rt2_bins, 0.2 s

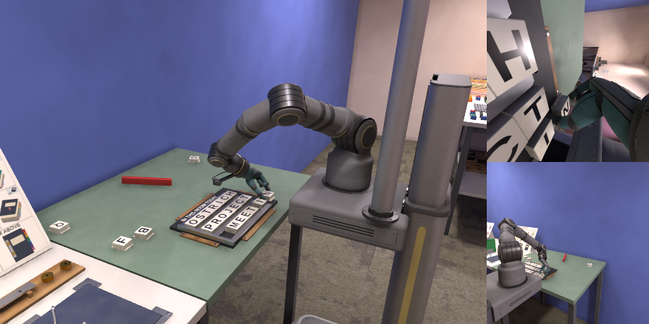R 309 24 31, -67 0 -74, 0 -100 0, 21, tips 13 16 105, 13 61 106, 5 38 53. Base. Camera -138 1114 587, 41 -84 -35, -89 -45 3

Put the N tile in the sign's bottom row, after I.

0 128 132 126 128 128 128 187 128 125 128 128 130 128 128 128 128 128 128 128
